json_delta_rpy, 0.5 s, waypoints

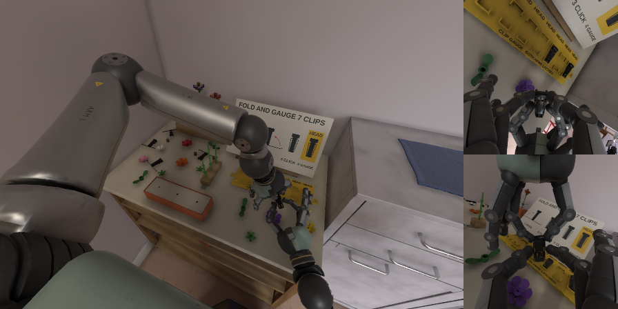R 475 7 893, 84 54 5, 45 -76 47, 20, tips 0 -21 144, 23 88 140, 0 16 145, -23 93 137. L 497 33 908, 36 -25 -90, 48 -77 41, 15, tips 0 18 143, 23 -77 145, 0 -15 146, -23 -76 146. Base. Head 23 44. Camera 130 32 1417, 66 28 -70, 39 -92 0

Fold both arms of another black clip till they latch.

{"right": {"position": {"x": -39.8, "y": -28.6, "z": -0.5}, "rotation": {"roll": -0.4, "pitch": 1.0, "yaw": 0.0}, "grip": 0.34, "thumb": {"thumb_x": 0.0, "thumb_y": -10.5, "thumb_z": 1.1}, "index": {"index_x": 0.0, "index_y": 13.6, "index_z": -10.2}, "middle": {"middle_x": 0.0, "middle_y": 13.0, "middle_z": 2.0}, "ring": {"ring_x": 0.0, "ring_y": 8.5, "ring_z": -7.5}}, "left": {"position": {"x": 60.5, "y": 13.9, "z": -14.0}, "rotation": {"roll": 12.8, "pitch": 5.2, "yaw": -10.0}, "grip": 0.01, "thumb": {"thumb_x": 0.0, "thumb_y": -11.7, "thumb_z": -4.5}, "index": {"index_x": 0.0, "index_y": 0.6, "index_z": -0.5}, "middle": {"middle_x": 0.0, "middle_y": 18.9, "middle_z": -7.9}, "ring": {"ring_x": 0.0, "ring_y": -0.8, "ring_z": 0.0}}, "base": {"forward": 0.1, "left": 0.0, "turn_left": 0.0}}
